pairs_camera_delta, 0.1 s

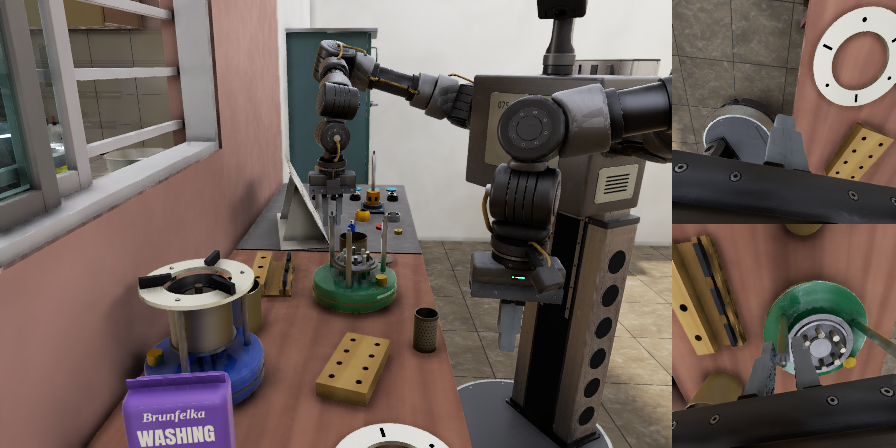R -9 -9 1187, 0 95 31, 100 -3 7, 19. L 235 161 662, 0 95 32, -98 -6 19, 0. Base. Camera 542, 0 -95 -31

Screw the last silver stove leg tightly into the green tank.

R: position x=+0 y=+0 z=+0 rotation rx=+0.0 ry=-29.0 rz=-9.6 | L: position x=+0 y=+0 z=+0 | base forward=+0 left=+0 turn_left=+0.0
